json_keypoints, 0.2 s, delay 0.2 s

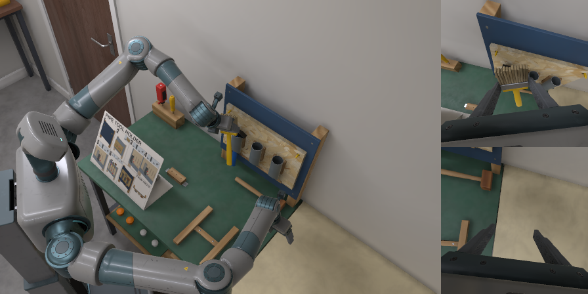R 796 -256 1076, 34 -1 -94, 47 -86 18, 101. L 711 143 1292, 53 33 -78, 73 -65 22, 72. Base. Camera 287 -787 2423, 25 58 -78, 94 -33 6
{"right": {"points": [755.0, -255.6, 1188.9, 767.3, -204.3, 1065.4, 824.6, -308.3, 1086.9]}, "left": {"points": [647.9, 103.2, 1385.7, 744.5, 112.8, 1301.6, 677.3, 172.4, 1281.5]}, "base": [0.0, 0.0, 0.000]}

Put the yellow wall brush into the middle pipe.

{"right": {"points": [755.1, -255.6, 1188.9, 767.4, -204.4, 1065.3, 824.7, -308.4, 1086.9]}, "left": {"points": [727.7, 67.6, 1430.4, 830.6, 82.4, 1357.8, 784.9, 150.4, 1353.2]}}
